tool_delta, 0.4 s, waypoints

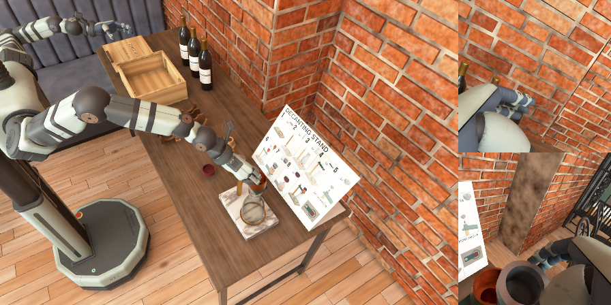R 71 781 542, 33 90 29, 70 -3 -72, 52, tips 13 6 105, 20 71 105, 5 71 105, -8 36 47. L -450 691 1198, 81 18 -55, -57 2 -82, 81, tips 13 10 103, 18 -89 104, 3 -89 105, -11 -90 102. Base. Camera 1112, 1 78 63, 100 -1 0

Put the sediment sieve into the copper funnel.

R492526510499500500485t500509500i500496500m500495500r500500500 L500500501 B500500500
